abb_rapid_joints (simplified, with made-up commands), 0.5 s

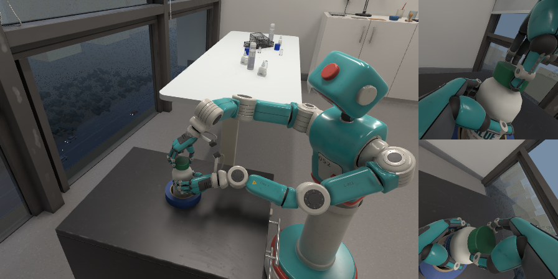R joints 116 36 -80 68 66 -78 40, 539 -179 129, 0 0 -100, 99 -15 0, 35, tips 10 10 82, 16 55 83, 4 55 83, -6 26 38, -14 26 35. L joints 77 -16 -54 50 -12 -30 132, 542 -176 76, 39 -89 -24, -92 -40 0, 53, tips 10 3 82, 14 -59 83, 3 -60 83, -8 -60 80, -18 -57 73. Torso joints 36. Camera 784 378 591, -43 -73 -53, -87 49 4
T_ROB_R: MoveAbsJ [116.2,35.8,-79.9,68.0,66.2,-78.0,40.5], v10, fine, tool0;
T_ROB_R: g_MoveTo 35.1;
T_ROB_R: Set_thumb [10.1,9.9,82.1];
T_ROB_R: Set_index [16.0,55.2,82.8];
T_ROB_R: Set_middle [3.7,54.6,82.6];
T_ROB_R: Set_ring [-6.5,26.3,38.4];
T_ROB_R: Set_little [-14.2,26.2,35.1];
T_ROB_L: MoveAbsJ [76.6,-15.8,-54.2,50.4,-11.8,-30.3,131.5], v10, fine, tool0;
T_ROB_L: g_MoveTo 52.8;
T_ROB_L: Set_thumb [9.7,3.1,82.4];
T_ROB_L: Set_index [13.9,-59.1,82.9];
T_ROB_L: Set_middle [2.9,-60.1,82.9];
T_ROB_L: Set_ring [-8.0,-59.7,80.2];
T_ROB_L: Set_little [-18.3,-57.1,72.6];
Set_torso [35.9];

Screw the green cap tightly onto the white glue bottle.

T_ROB_R: MoveAbsJ [118.3,15.9,-83.8,43.9,52.5,-99.5,80.8], v200, fine, tool0;
T_ROB_R: g_MoveTo 20.4;
T_ROB_R: Set_thumb [12.7,35.6,73.1];
T_ROB_R: Set_index [14.3,41.3,80.8];
T_ROB_R: Set_middle [3.7,40.2,79.0];
T_ROB_R: Set_ring [-6.5,26.3,37.5];
T_ROB_R: Set_little [-14.1,26.6,34.3];
T_ROB_L: MoveAbsJ [76.6,-15.9,-54.2,50.5,-12.0,-30.4,131.6], v10, fine, tool0;
T_ROB_L: g_MoveTo 37.6;
T_ROB_L: Set_thumb [10.5,-35.0,78.5];
T_ROB_L: Set_index [13.6,-38.1,80.1];
T_ROB_L: Set_middle [2.5,-48.0,81.1];
T_ROB_L: Set_ring [-7.7,-53.6,80.0];
T_ROB_L: Set_little [-18.1,-56.0,73.2];
